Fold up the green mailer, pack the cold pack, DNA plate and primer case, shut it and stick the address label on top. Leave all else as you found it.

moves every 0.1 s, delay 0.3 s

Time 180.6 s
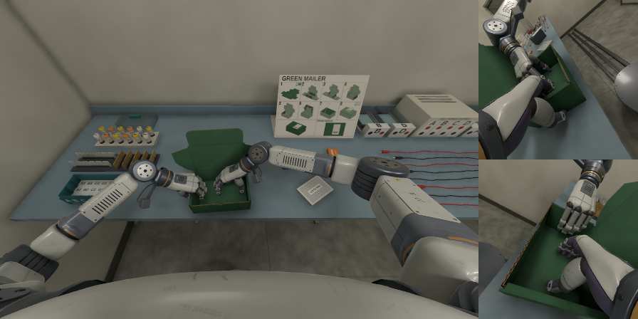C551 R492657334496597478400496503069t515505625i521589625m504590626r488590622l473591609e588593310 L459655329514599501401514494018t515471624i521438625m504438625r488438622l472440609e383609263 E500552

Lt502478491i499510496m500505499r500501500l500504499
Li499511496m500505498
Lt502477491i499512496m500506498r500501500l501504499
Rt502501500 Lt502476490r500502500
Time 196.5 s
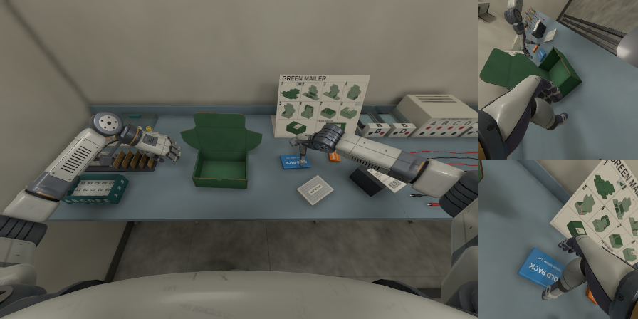C551 R567645374500600500494500600096t515488623i521606624m504606626r488607622l473601604e622580288 L433629354501598520400500505033t515477624i521429625m504429625r487428621l473427609e379597276 E500552

R500501500
hold
R499501500
hold
hold
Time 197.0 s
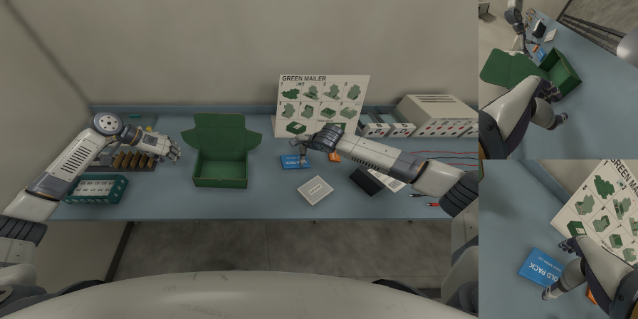C551 R567645374500600500494500600096t515488623i521606624m504606626r488607622l473601604e622580288 L433629354501598520400500505033t515477624i521429625m504429625r487428621l473427609e379597276 E500552

hold
hold
hold
hold
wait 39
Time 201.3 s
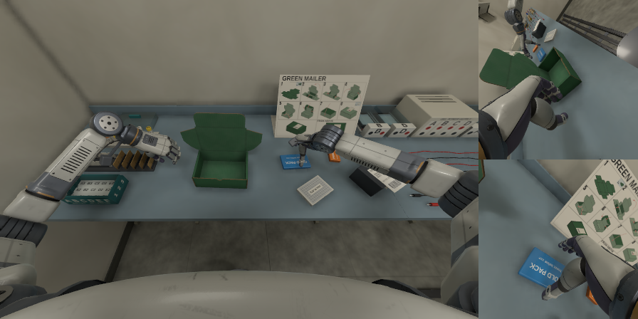C551 R567646374500600500494500600096t515488623i521606624m504606626r488607622l473601604e622580288 L433629354501598520400500505033t515477624i521429625m504429625r487428621l473427609e379597276 E500552

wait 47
R500508500
R500516500
R500521500
R500521500
R500521500
R500519499
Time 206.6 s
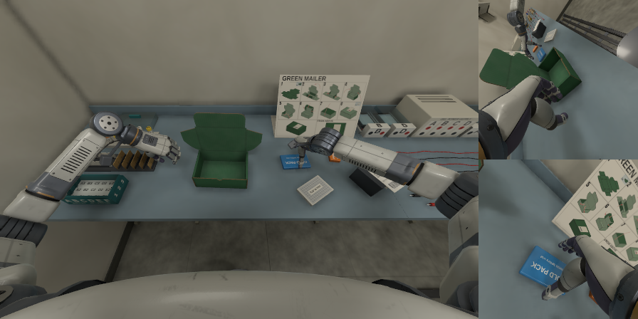C551 R567649374500600500494500600096t515488623i521606624m504606626r488607622l473601604e622581289 L433629354501598520400500505033t515477624i521429625m504429625r487428621l473427609e379597276 E500552

R500511500
R500504500
hold
R500500500t500510501i500492501m500496499r500495500l499495503
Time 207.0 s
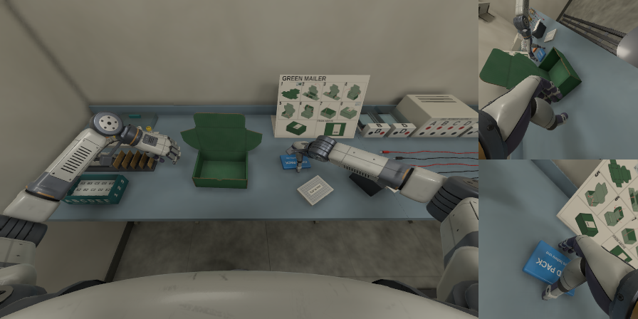C551 R567658374500600500494500600096t515488623i521606624m504606626r488607622l473601604e620585288 L433629354501598520400500505033t515477624i521429625m504429625r487428621l473427609e379597276 E500552

Ri500491501
Rm500495500r500496500l500495503
Rt500506500i500495500m500494500r500496500l500495502
Rt500507500i500494500m500494500r500496500
Rt500507500i500494500m500495500r500496500l500495502
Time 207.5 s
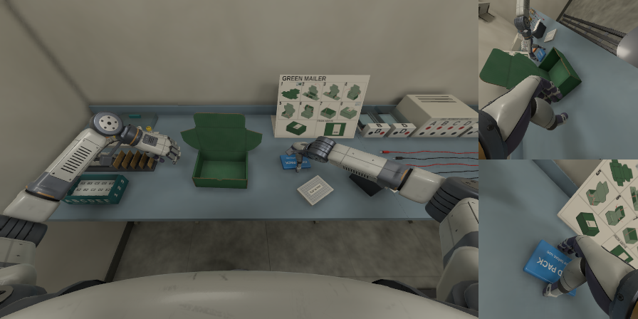C551 R567658374500600500494500600094t515493624i521601625m504603625r488604622l472598606e620586289 L433629354501598520400500505033t515477624i521429625m504429625r487428621l473427609e379597276 E500552

Rt500501500i500499500m500494500r500496500l500492501
Rm500494500r500496500l500494501
Rr500496500l500496500
Rt500508501i499496501m500500501r500492500l500505499
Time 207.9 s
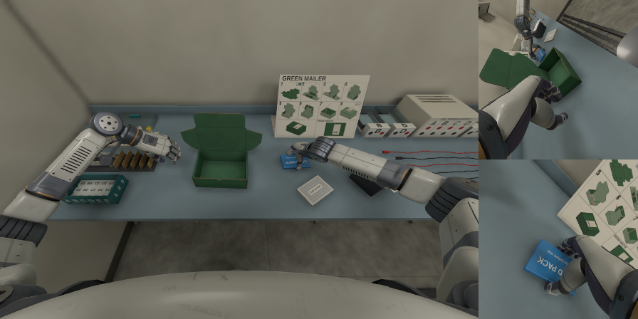C551 R567658374500600500494500600078t515501624i521593625m504596625r488598622l472591609e620586288 L433629354501598520400500505033t515477624i521429625m504429625r487428621l473427609e379597276 E500552

Rt500516501i499493501m500499501
Rt501522500i500490501m500497500r500499500
R500499500t500522499i500490500r500498500l500501500
R500491500m500496499
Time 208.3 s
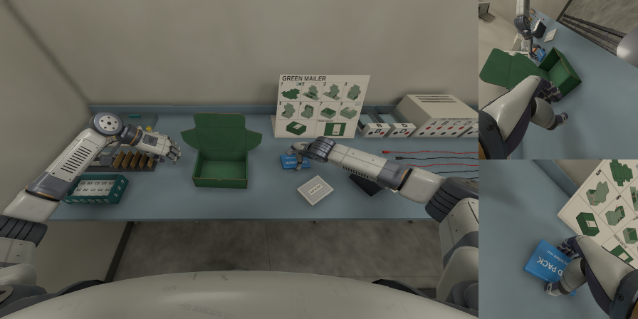C551 R567658374500600500494500600078t515500624i521593625m504593625r488594622l473585609e620586288 L433629354501598520400500505033t515477624i521429625m504429625r487428621l473427609e379597276 E500552

R500481500t499519500
R500475500i500488501
R500476500m501495500
R500483500
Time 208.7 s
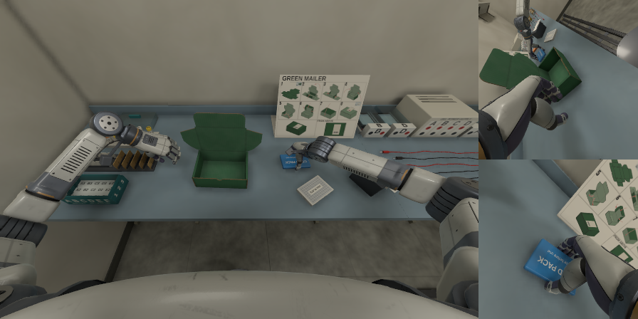C551 R567657374500600500494500600075t516503624i521593625m504594625r488593622l473590609e620585288 L433629354501598520400500505033t515477624i521429625m504429625r487428621l473427609e379597276 E500552

hold
hold
hold
R494476491501501500500e505489499
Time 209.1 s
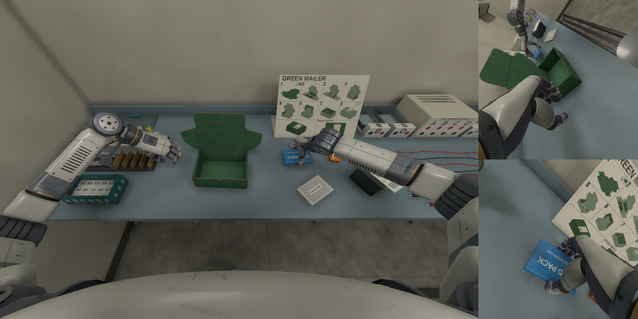C551 R567649374500600500494500600075t515503625i521593625m504593625r488593622l473590609e622582288 L433629354501598520400500505033t515477624i521429625m504429625r487428621l473427609e379597276 E500552

R486456480e510482496
R477457466502503500500e510487493
R469476455503504500500e505499493
R463490450504505500500e499508497
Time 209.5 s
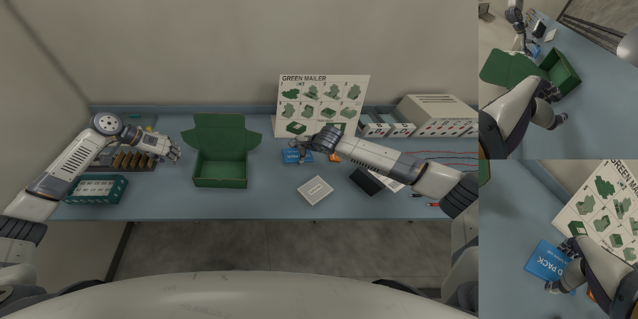C551 R565642372500600501495499600075t515503625i521592626m504593625r488593622l473590609e622580287 L433630354501598520400500505033t515477624i521429625m504429625r487428621l473427609e379597275 E500552

R458497453504504500500e489515506
R449500468504503500500e474522521
R440501485504503500500e460525534
R435501499503502500500e449525540
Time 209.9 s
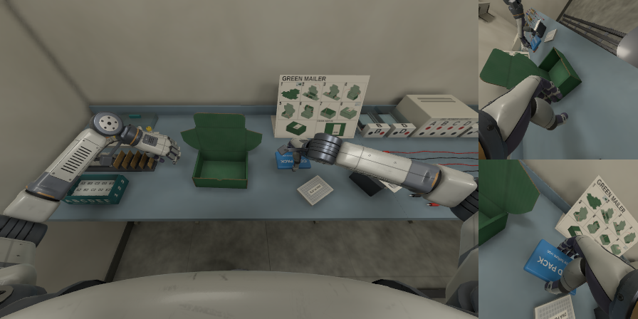C551 R554633357500600505500495600075t515503625i521592626m504593625r488593622l473590609e625579285 L433629354501598520400500505033t515477624i521429625m504429625r487428621l473427609e379597276 E500552

R436501507503501500500e444522537
R436500511503501500500e440518534
R436500512503501500500e438513530
R437501513502500500500e438509526
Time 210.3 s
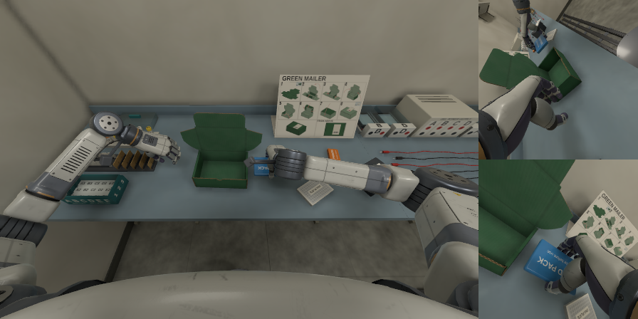C551 R531633349501599511504489599075t515503625i521592626m504593625r488593622l473590609e611588297 L433629354501598520400500505033t515477624i521429625m504429625r487428621l473427609e379597276 E500552

R438502514502500500500e440506520
R444504510e446505514
R453507505500500500500e454504508
R468519503496500500500
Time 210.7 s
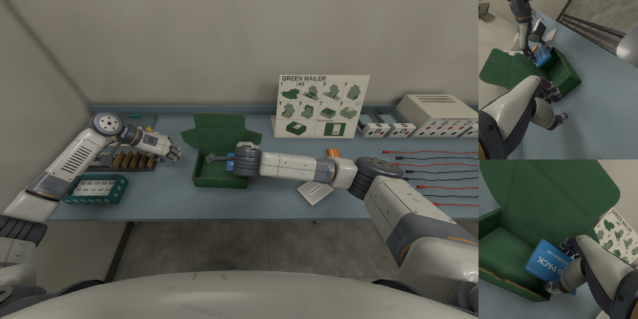C551 R505634355501599514505485599075t515503625i521592626m504593625r488593622l473590609e586594310 L433629354501598520400500505033t515477624i521429625m504429625r487428621l473427609e379597276 E500552

R480531504493500501500
R492542503490499501500
R498542503490499501500 L500500500
R500535501493500501500e497509494
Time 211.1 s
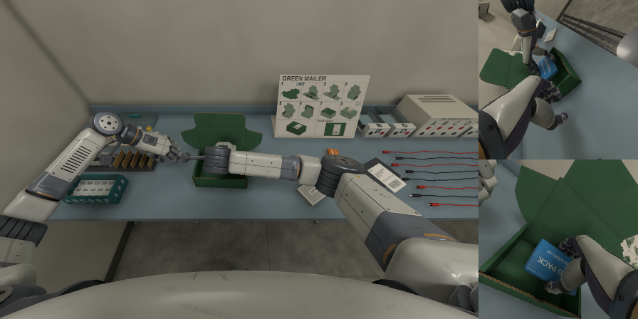C551 R484640358501599511505488599075t515503625i521592626m504593625r488593622l473590609e566596314 L433629354501598520400500505033t515477624i521429625m504429625r487428621l473427609e379597276 E500552

R500523500e498505496
R501511499
hold
R501500500t501519499i500490500m499495500
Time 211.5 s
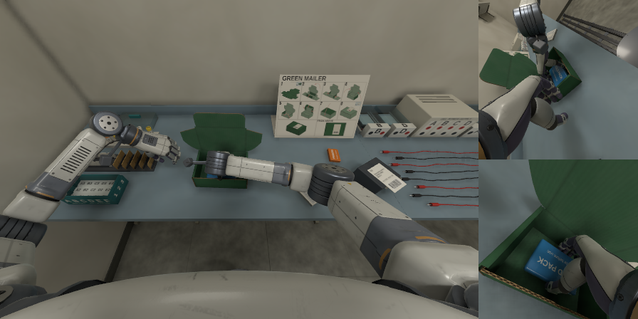C551 R482654358500600500505500600075t515503625i521592626m504593625r488593622l473590609e562601311 L433629354501598520400500505033t515477624i521429625m504429625r487428621l473427609e379597276 E500552

hold
hold
hold
hold
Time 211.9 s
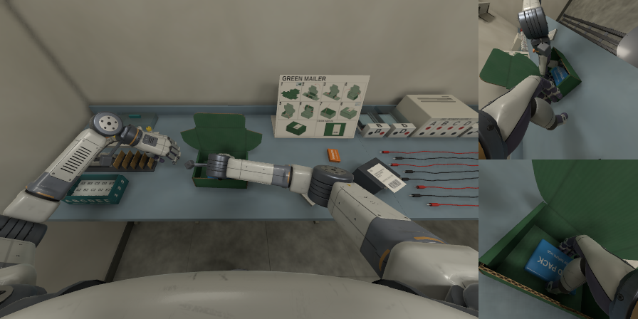C551 R483657358500600500505500600075t515503624i521592626m504593625r488593622l473590609e562602310 L433630354501598520400500505033t515477624i521429625m504429625r487428621l473427609e379597276 E500552

R500498500
hold
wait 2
R500500499t500510500i500495500m500498500r500498500
Rt499500500i500500501m500499500r500500501
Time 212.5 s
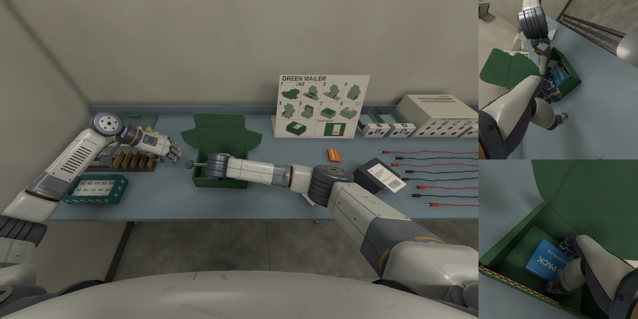C551 R483657358500600500505500600075t515503624i521593625m503593625r488593622l473590609e562602310 L433630354501598520400500505033t515477624i521429625m504429625r487428621l473427609e379597276 E500552

Rt500498500i500502500m500502500r500502500l500502500
Rt500496500i500504500m500504500r500504500l500504499
Rt500492500i500507500m500508500r500508500l500510496
Ri500505500m500505500r500505500l500508497
Rt500496500m501502500
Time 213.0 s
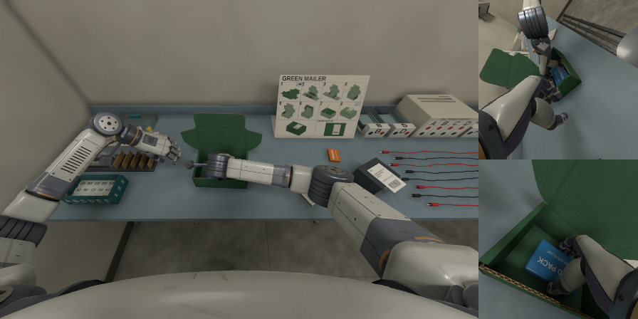C551 R483657358500600500505500600078t515501624i521594626m503594625r487594622l473591609e562602310 L433630354501598520400500505033t515477624i521429625m504429625r487428621l473427609e379597276 E500552

Ri500499500
R500490500501500500500t500501500
R500472499503500500500l499502499
R500457499506500500500
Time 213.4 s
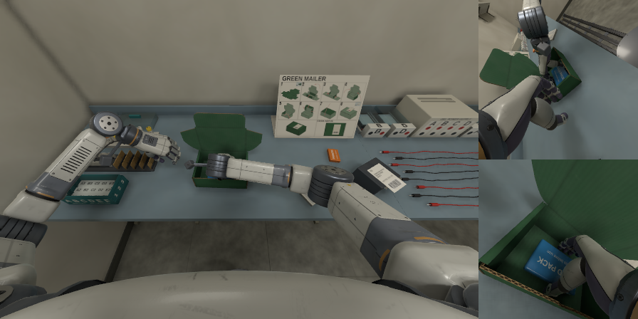C551 R483657358500600500505500600092t515493624i521600625m503600625r487600622l473598605e562602310 L433630354501598520400500505033t515477624i521429625m504429625r487428621l473427609e379597276 E500552

R500452498509500499500e504483511
R511458493508500499500t500494499i500505499m500506500r500507500l499507496e514485508
R531469486505499500500e534489502
R550481483501498500500t500495499i500505499e553493493
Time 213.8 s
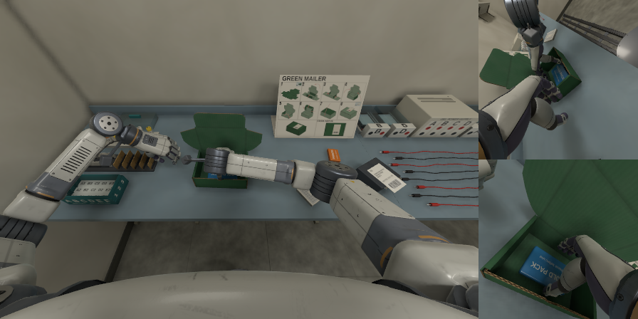C551 R483647358500600505505495600090t515494624i521599625m504600625r487600622l473598606e563600312 L433630354501598520400500505033t515477624i521429625m504429625r487428621l473427609e379597276 E500552

R560491486499496500500m500502500e561493487
R562497490498495499500e565491481
R561500492498494499500e564489475
R560500492498494499500e563485470
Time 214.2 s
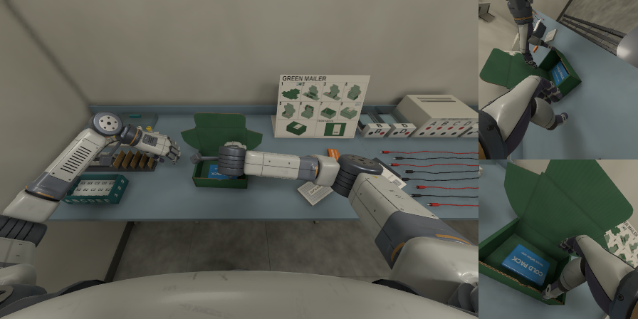C551 R497633353500599513503487599096t515488623i521605624m504606625r487607622l472602604e576595313 L433629354501598520400500505033t515477624i521429625m504429625r487428621l473427609e379597276 E500552

R561500492498494500500e562481464
R562500491498491500500e561476458
R562502490497487499500e559471452
R561504489496482499500e552466448
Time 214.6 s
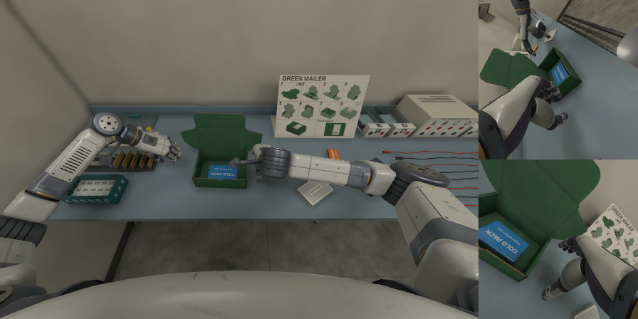C551 R522632349500599510494490599096t515488623i521606624m504606625r487607622l472602604e602590303 L433629354501598520400500505033t515477624i521429625m504429625r487428621l473427609e379597276 E500552

R560506488495478498500e547462445
R559510487496478499500
R557517487496481499500
R556523488497486500500
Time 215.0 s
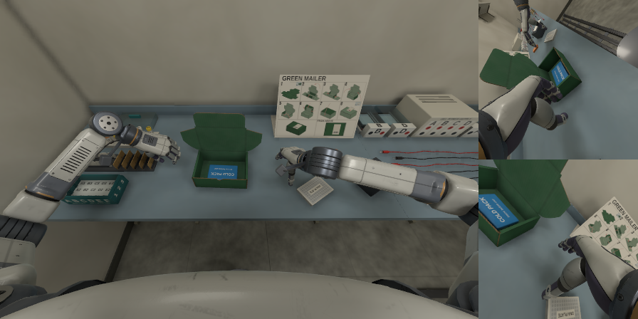C551 R544633345500600506477494597096t515488623i521606624m504606625r487607622l472602603e626578283 L433629354501598520400500505033t515477624i521429625m504429625r487428621l473427609e379597276 E500552

R554527488498490500500
R542523491499494500500
R521512496500497499500
hold
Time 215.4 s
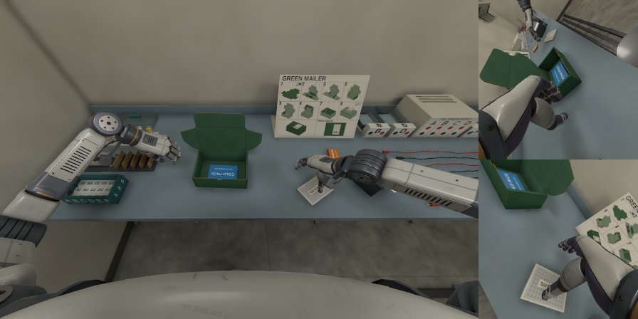C551 R568639339500600501452499588096t515488623i521606624m504606625r487607622l472602603e638567263 L433629354501598520400500505033t515477624i521429625m504429625r487428621l473427609e379597276 E500552

R499500500
hold
hold
hold
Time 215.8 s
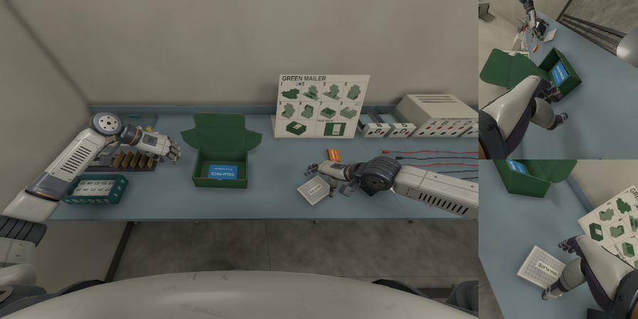C551 R579646336500600500447500585096t515488623i521606624m504606625r487607622l472602603e639564257 L433629354501598520400500505033t515477624i521429625m504429625r487428621l473427609e379597276 E500552

hold
hold
hold
hold
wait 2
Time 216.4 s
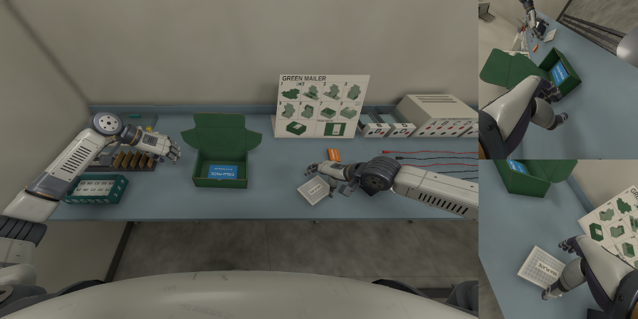C551 R579645336500600500447500585096t515488623i521606624m504606625r487607622l472602603e640564257 L433629354501598520400500505033t515477624i521429625m504429625r487428621l473427609e379597276 E500552

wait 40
R500508500
R500516500
R500521500
R500521500
R500520500
R500518500
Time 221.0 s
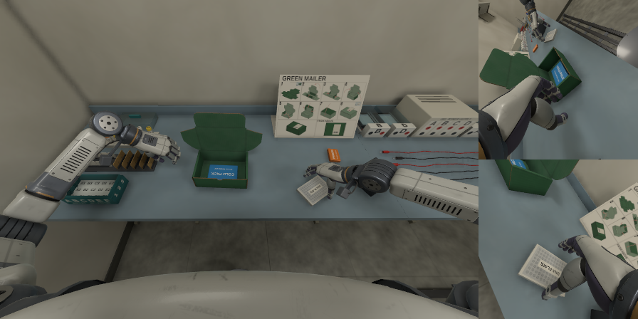C551 R579650336500600500447500585096t515488623i521606624m504606625r487607622l472602603e639565258 L433629354501598520400500505033t515477624i521429625m504429625r487428621l473427609e379597276 E500552

R500512500
hold
hold
Rt500509501i500492501m500495500r500495500l500495503
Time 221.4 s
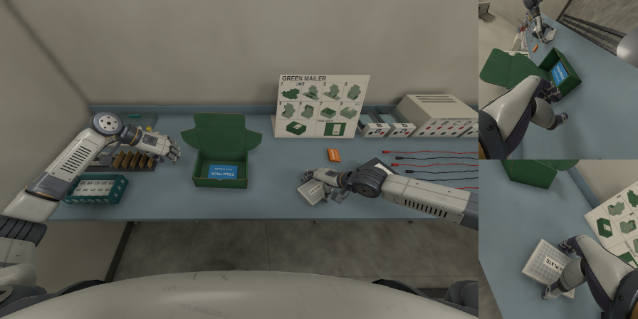C551 R579658336500600500447500585096t515488623i521606624m504606625r487607622l472602603e638569260 L433629354501598520400500505033t515477624i521429625m504429625r487428621l473427609e379597276 E500552

Ri500491501
Rt500508501m500495500l500495502
Rt500506500i500495500m500495500r500496500l500495502
Rt500506500i500495500m500495500r500496500l500495502
Rt500501500i500499500m500495500r500496500l499494501
